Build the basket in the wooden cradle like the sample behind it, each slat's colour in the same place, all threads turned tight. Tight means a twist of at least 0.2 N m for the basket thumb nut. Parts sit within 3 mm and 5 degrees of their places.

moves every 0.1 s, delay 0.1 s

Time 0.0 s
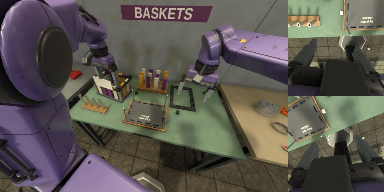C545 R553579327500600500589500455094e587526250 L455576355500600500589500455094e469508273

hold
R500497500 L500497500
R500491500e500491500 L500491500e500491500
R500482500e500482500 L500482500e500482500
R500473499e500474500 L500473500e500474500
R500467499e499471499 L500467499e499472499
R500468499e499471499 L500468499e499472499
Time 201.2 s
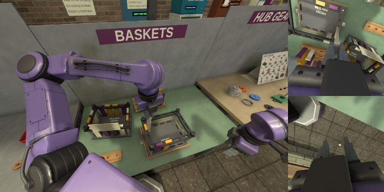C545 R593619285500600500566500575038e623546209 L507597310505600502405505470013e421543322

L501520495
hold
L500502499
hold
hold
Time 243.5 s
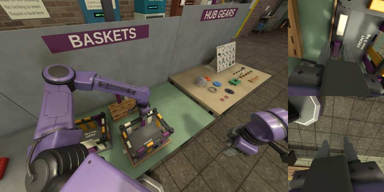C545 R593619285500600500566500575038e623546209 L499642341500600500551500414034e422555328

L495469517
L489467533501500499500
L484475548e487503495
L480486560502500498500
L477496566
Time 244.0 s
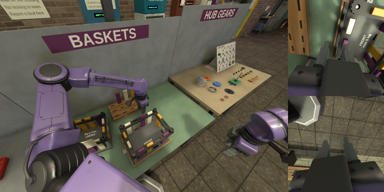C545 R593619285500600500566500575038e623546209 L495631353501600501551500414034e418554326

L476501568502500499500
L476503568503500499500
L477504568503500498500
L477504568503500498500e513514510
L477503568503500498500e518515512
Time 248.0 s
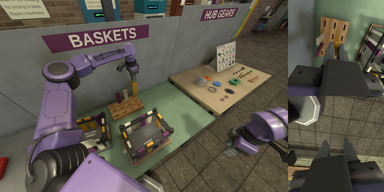C545 R593619285500600500566500575038e623546209 L485606392506599509551504414013e423551327

L527488434e483487487
L527489434500500501500e489486488
L527489434e493486490
L527490433
L528490433
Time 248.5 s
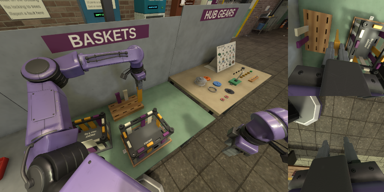C545 R593619285500600500566500575038e623546209 L496601365505599510551506414013e418546322

L528490434
L528489434
L527489434e512479492
L527489433500501500500e516478491
L527490433e520477491
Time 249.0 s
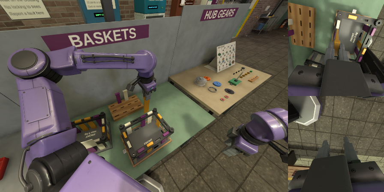C545 R593619285500600500566500575038e623546209 L507596338505599510551506414013e422537318

L527493433e524475490
L528496434e528475490
L527505436e531478491
L525515441499500500500e533482493
L518525455e530490498
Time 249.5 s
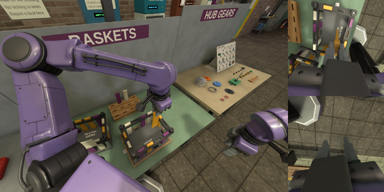C545 R593619285500600500566500575038e623546209 L518596312504599510550507414013e433527314

L511529471e523497502
L505523486e514501504
L502514494e507502503
L500505498e503501501
L500501499500500500500e501501500
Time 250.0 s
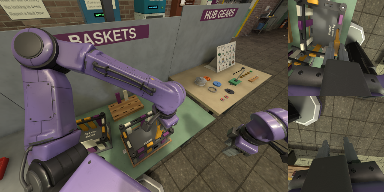C545 R593619285500600500566500575038e623546209 L521604304505599510550506414013e439526314

hold
hold
L500504500499500500500
L500509500498500499500
L500512500
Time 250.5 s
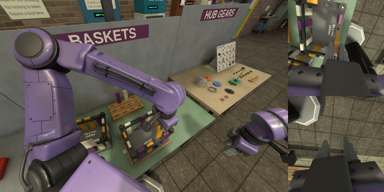C545 R593619285500600500566500575038e623546209 L521605304505599509550505414013e439527315

L500512500
L500511500
L500510499
L500507500
hold
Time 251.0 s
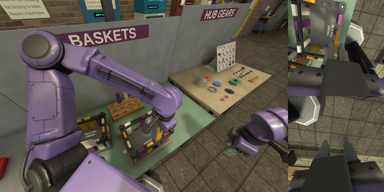C545 R593619285500600500566500575038e623546209 L521609304505600508550504414013e440528316

hold
hold
hold
L500510500
L500522500e508508508
L500538500e514513513
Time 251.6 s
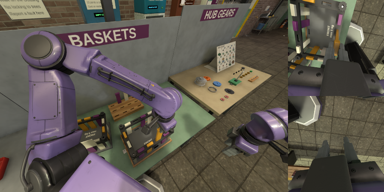C545 R593619285500600500566500575038e623546209 L521612304505600508550504414013e441529317

L500548500e518516515
L500554500e521517515
L500553500e522518514
L499545500
L499536500
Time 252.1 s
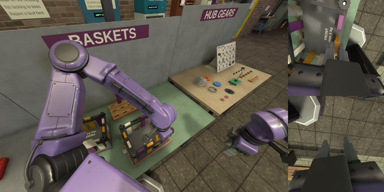C545 R593619285500600500566500575038e623546209 L521633304505600508550504414013e449536323

L499527500
L500521500
L500513500
L499507500
hold
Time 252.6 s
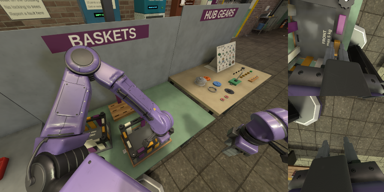C545 R593619285500600500566500575038e623546209 L521641304506600508550504414013e453539325

hold
hold
L500501501500500501517
hold
hold
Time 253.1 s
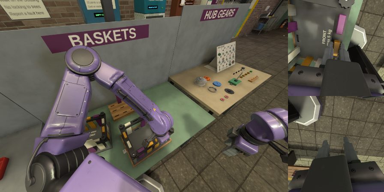C545 R593619285500600500566500575038e623546209 L521642304505600508550504414030e453539325

hold
L499497500500500500504
L498486502
L495474507e479493497
L488468520e464495497
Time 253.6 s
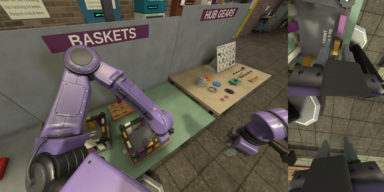C545 R593619285500600500566500575038e623546209 L520638305505600508550504414034e451537324

L479469534499500501500e453501498
L471479547e448508499
L467489555e449514500
L465498558499500502500e453519501
L464502559
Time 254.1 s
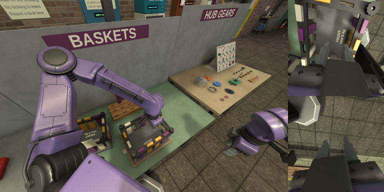C545 R593619285500600500566500575038e624546209 L510630323505600507550503414034e431541324

L464503559
L464503559500500502500
L464503559e473519497
L464503559499499502500e477519498
L463504560e481519499
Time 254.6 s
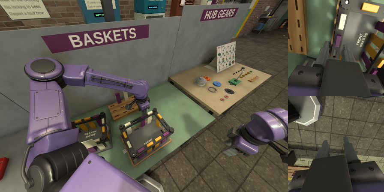C545 R593619285500600500566500575038e623546209 L495631347503600505550503414034e417549323

L463503560e487516500
L464503560500500502500e492513501
L464503559500500502500e497512503
L464503559500500502500
L464503559
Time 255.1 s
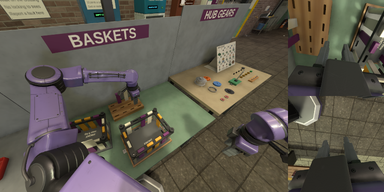C545 R593619285500600500566500575038e623546209 L482632369501600504551503414034e414554323

L464503560500499502500
L464503560
L465502560e518512513
L466502558500500501500e521515514
L470502550
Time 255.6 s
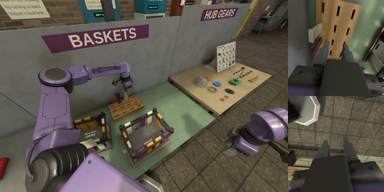C545 R593619285500600500566500575038e623546209 L467633394499600503551502414034e418558326

L476502540
L485502525
L494500513
hold
hold
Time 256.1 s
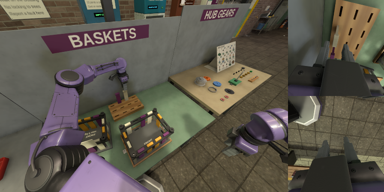C545 R593619285500600500566500575038e623546209 L460634406499600502551502414034e425562331

hold
hold
L500511501
L499521501
L499528501
L499526501500501500500
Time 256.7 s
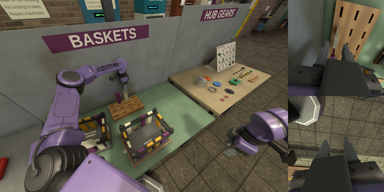C545 R593619285500600500566500575038e623546209 L460638407499600503551503414034e426564331

L500517501
L500509500
hold
hold
hold
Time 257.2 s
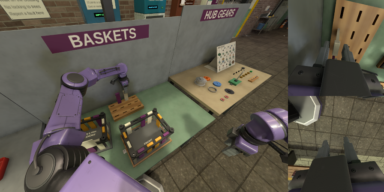C545 R593619285500600500566500575038e623546209 L459643407499600502550503414034e427566332

L500499500500500500466
hold
hold
hold
L500498500
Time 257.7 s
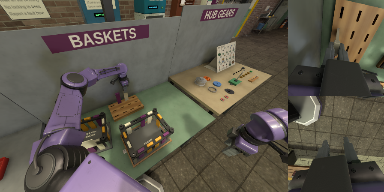C545 R593619285500600500566500575038e623546209 L459643407499600502550502414013e427566332

L500486500
L500472500
L500455500e495484495
L501445499501501501500e495481494
L507439493501505501500e493479492
